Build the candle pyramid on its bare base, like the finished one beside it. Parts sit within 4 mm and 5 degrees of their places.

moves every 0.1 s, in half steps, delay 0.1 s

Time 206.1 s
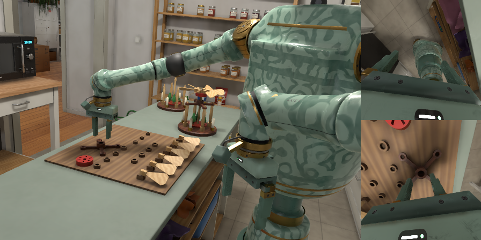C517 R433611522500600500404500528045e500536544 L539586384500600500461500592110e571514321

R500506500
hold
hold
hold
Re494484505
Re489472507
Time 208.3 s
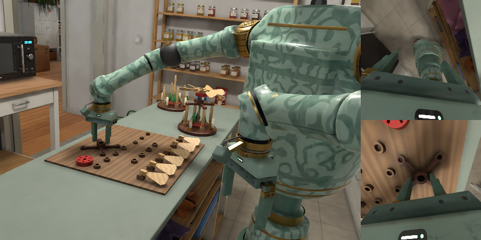C517 R433616522500600500404500527045e494526540 L539586384500600500461500592110e571514321

hold
hold
R501498502500500500485
hold
hold
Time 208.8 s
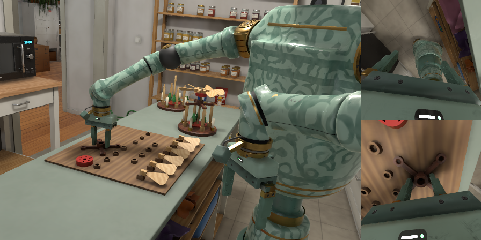C517 R433619522500600500404500527043e494528539 L539586384500600500461500592110e571514321

R500500500
R500498500
R501488498
R502474501
R502450501
R502430501
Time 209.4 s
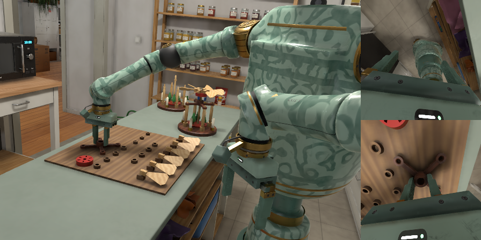C517 R433617522500600500404500527033e494527540 L539586384500600500461500592110e571514321

R500416500
R500412500
R501414498
R502420499e505462518
R502438501
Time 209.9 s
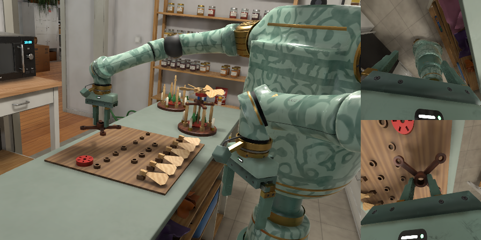C517 R433596522500600500404500527033e496517548 L539586384500600500461500592110e571514321

R502460501
R502482501
hold
hold
hold
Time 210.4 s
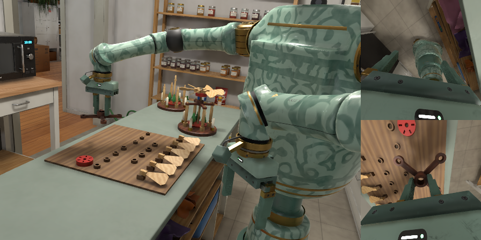C517 R433587522500600500404500527033e497513550 L539586384500600500461500592110e571514321

B499499500
B498498500
B496495500
B493493500
B490490500
B487487500
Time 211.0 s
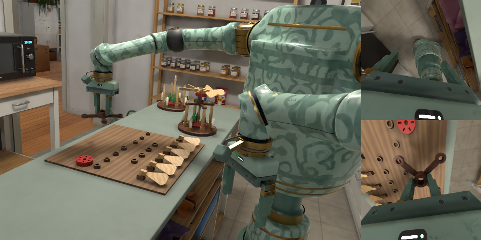C517 R434587524500600500404500527033e498513552 L540587386500600500461500592110e572514323

B485485500
B483483499
B481480499
B479477500
B477476500
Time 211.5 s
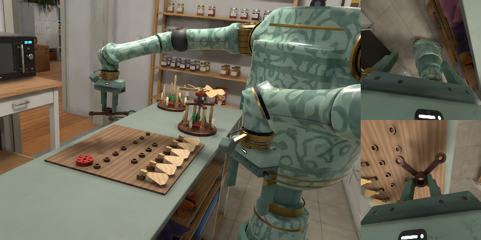C517 R438587535500600500404500527033e502513563 L544587397500600500461500592110e576514334

B474474499
B472472499
B471470500
B470469500
B468467499
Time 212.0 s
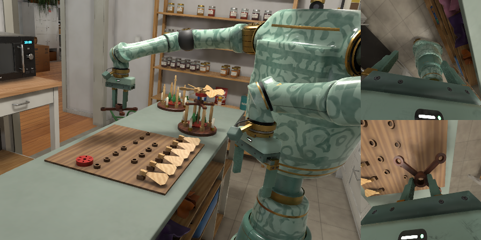C517 R445587553500600500404500527033e510513581 L551586415500600500461500592110e583514352

B467466499
B465464499
B464463499
B464463499
B464463499
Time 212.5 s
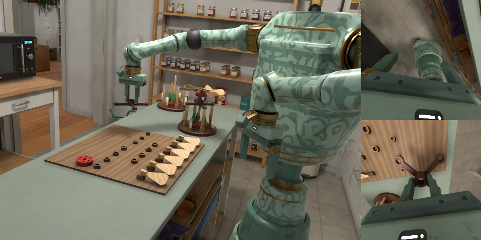C517 R454587577500600500404500527033e519513605 L560586439500600500461500592110e592514376

B463462500
B463461500
B463461499
B462462499
B463462499
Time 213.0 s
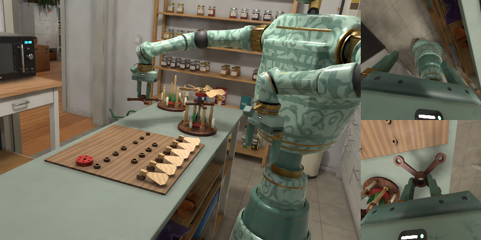C517 R465587603500600500404500527033e529513631 L569586464500600500462500592110e601514402

B463462499
B464463499
B465464499
B466465500
B467466500
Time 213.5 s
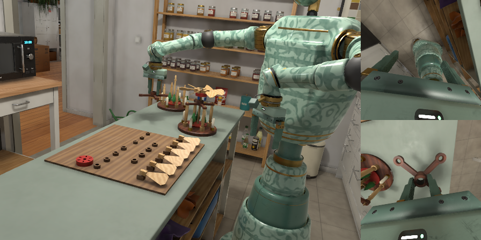C517 R475587629500600500404500528033e539513657 L579586490500600500462500592110e611514427

B469468499
B470469499
B471471499
B473472500
B475474500
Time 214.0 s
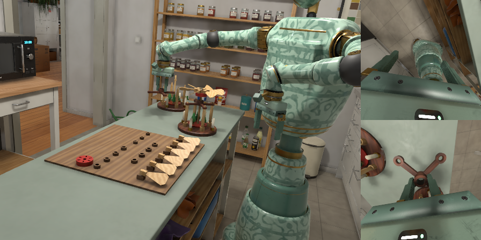C517 R483587651500600500404500528033e548513678 L588586512500600500462500593110e619514449

B477476500
B479479499
B482481499
B484483500
B486485500
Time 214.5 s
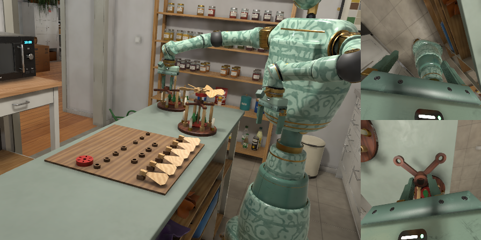C517 R490587667500600500404500528033e555513694 L594586527500600500462500593110e625514464

B488488500
B491491499
B493493500
B496496500
hold
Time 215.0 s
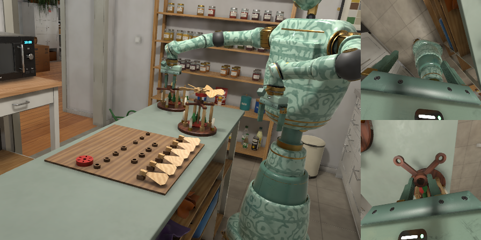C517 R493587675500600500404500528033e558513702 L597586535500600500462500593110e628514472

hold
R501496498
R502488501
R501474504
R502452515
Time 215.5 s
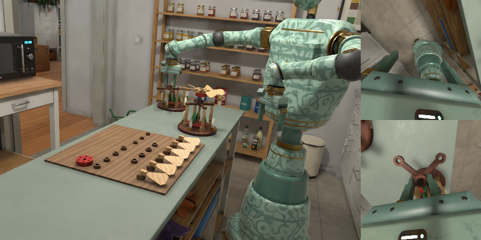C517 R493586675500600500404500528033e558512702 L597586535500600500462500593110e628514472

R502434528
R505428552500502500500
R510432572
R518446587500502500500
R525460591500502500500
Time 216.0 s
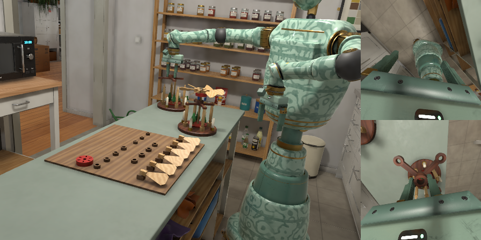C517 R494571685500600500404500529033e563507708 L597586535500600500462500593110e628514472

R529480584
R525496568
R518510543
R510516522
R505512506
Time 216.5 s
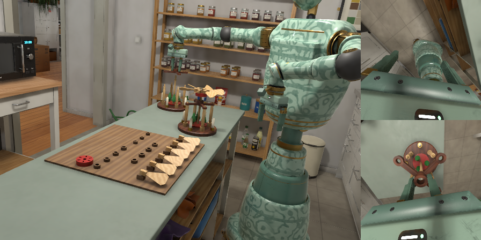C517 R500566704500600500405500530033e572506716 L597586535500600500462500593110e628514472

hold
R500500500
hold
R500500500
R500508500
R500516500
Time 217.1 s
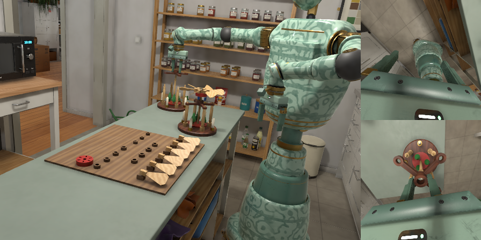C517 R500568705500600500405500530033e572506716 L597586535500600500462500593110e628514472

R499524502
R499528502
R500532500
R501534498
R502538501
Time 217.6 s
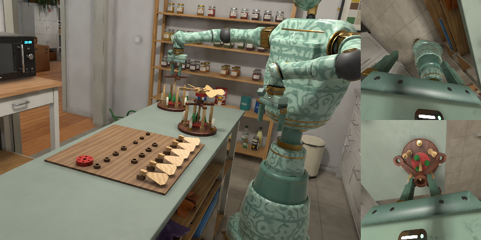C517 R500575705500600500405500530033e571508715 L597586535500600500462500593110e628514472

R501540502
R502534501
R500528500
R500522500
R500520500
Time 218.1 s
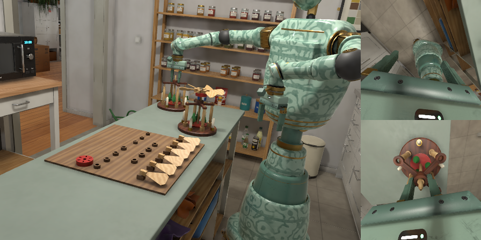C517 R500584705500600500405500530033e570510714 L597586535500600500462500593110e628514472

R500516500
R502514501
hold
hold
hold
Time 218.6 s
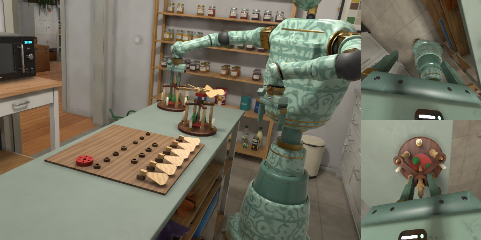C517 R500588705500600500405500530033e569511714 L597586535500600500462500593110e628514472

hold
R500500500500500500508
hold
hold
hold
R501494498
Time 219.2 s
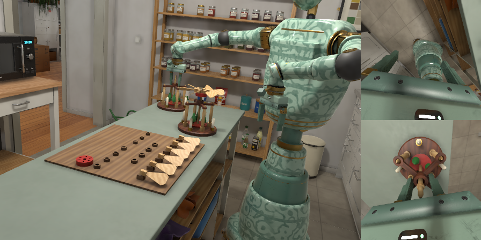C517 R500589705500600500405500530041e569511713 L597586535500600500462500593110e628514472

R501484498
R500470500
R502454501
R502442501
R502440501
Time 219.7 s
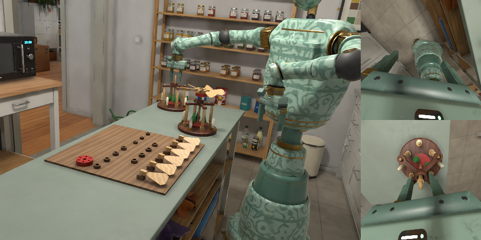C517 R500581705500600500405500530041e570510715 L597586535500600500462500593110e628514472

R500448500
R500462500
R500478500
hold
hold
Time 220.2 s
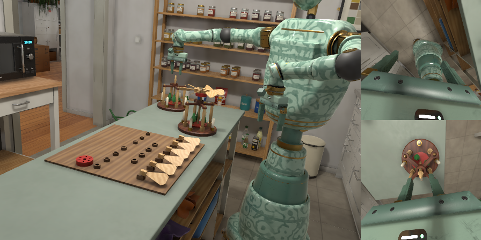C517 R500571705500600500405500530041e572507716 L597586535500600500462500593110e628514472

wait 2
B502502500
B504504500
R501498498 B506506500
B507508500
B510510500
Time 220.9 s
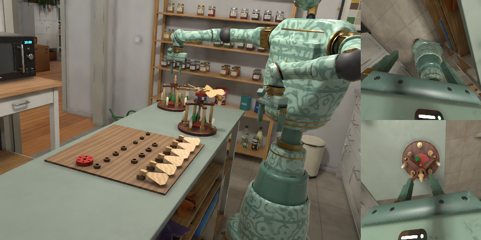C517 R499571703500600500405500530041e571507714 L596586533500600500462500593110e628514470

B512512500
B514514500
B515516500
B517517500
B519519500
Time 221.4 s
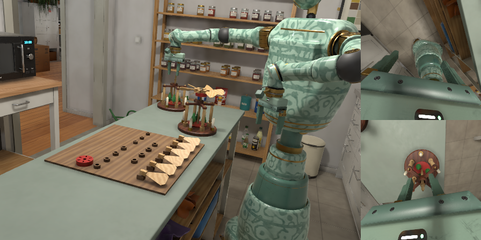C517 R495571694500600500405500530041e568507706 L592586524500600500462500593110e624514462

B521521500
B523523500
B524525500
B525526500
B527527500
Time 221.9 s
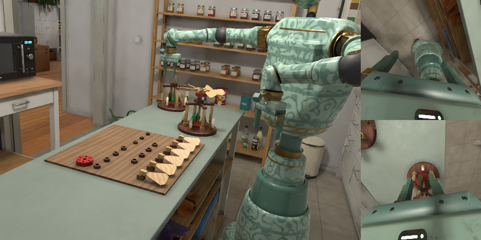C517 R489571678500600500405500530041e562507691 L586586509500600500462500593110e618514447

B528528500
B529530500
B530531500
B531532500
B532533500
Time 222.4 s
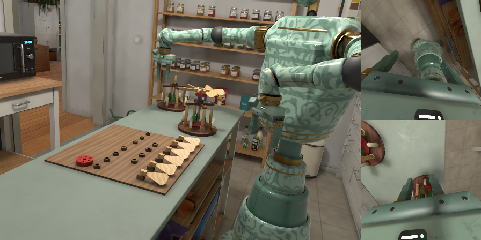C517 R481571659500600500405500530041e554507672 L578586489500600500462500593110e610514428

B533533500
B534534501
B534534501
B534535500
B534535500
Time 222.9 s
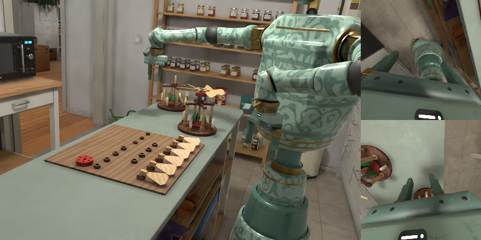C517 R472571635500600500404500530041e544507649 L569586466500600500462500593110e601514405

B534536500
B535535500
B535535500
B534535500
B534535500
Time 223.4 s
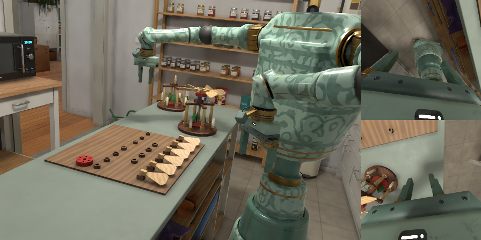C517 R462571612500600500404500530041e534507625 L559586442500600500462500593110e592514381

B533534500
B533533500
B532532500
B531532500
B530531500
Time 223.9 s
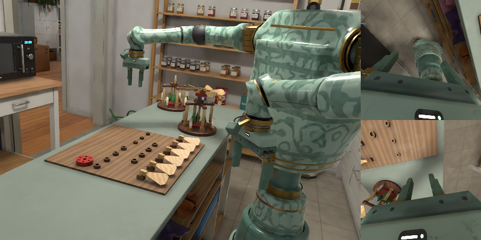C517 R453571589500600500404500530041e525507602 L550586420500600500462500593110e582514359

B529530500
B528529500
B527528500
B526526500
B524524500
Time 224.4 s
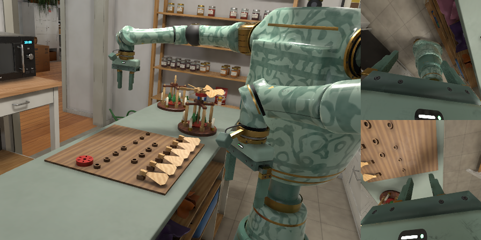C517 R445571569500600500405500530041e517507582 L542586400500600500462500593110e574514339

B523523500
B521521500
B519520500
B518518500
B516516500
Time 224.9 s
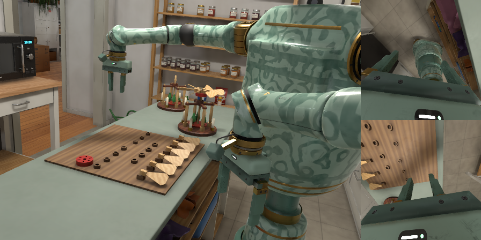C517 R439571555500600500404500530041e511507567 L536586385500600500462500593110e568514323

B514514501
B512512501
B510510500
B508508499
B506507500
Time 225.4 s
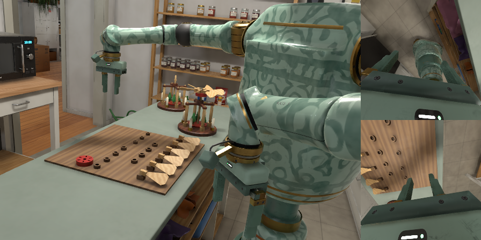C517 R435571546500600500404500530041e507507558 L533586377500600500462500593110e564514314

B504504500
hold
hold
hold
hold
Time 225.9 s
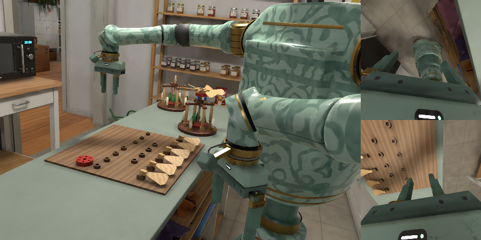C517 R435571544500600500404500530041e506507555 L532586375500600500462500593110e563514312

hold
R500496494
R498496485500498500500
R498508466500494500500
R495524448500490500500
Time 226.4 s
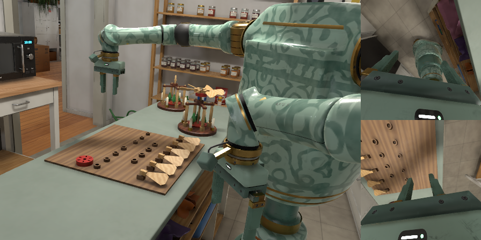C517 R434571542500600500404500529041e506507555 L532586375500600500462500593110e563514312

R492542431500488500500
R490554422500488500500
R490560416500486500500
R490560416500486500511
R490560416500486500500
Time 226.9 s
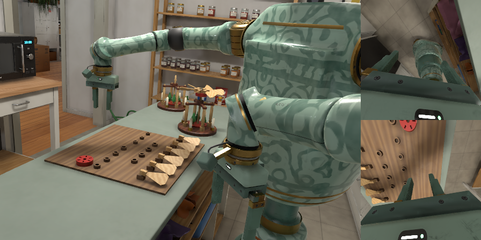C517 R432584523500600500402500518042e499511549 L532586375500600500462500593110e563514312

R491560418499486502517
R491562420499486502500
R490562422499484502500
R489562419500482500500
R490562422500482500500e471530437
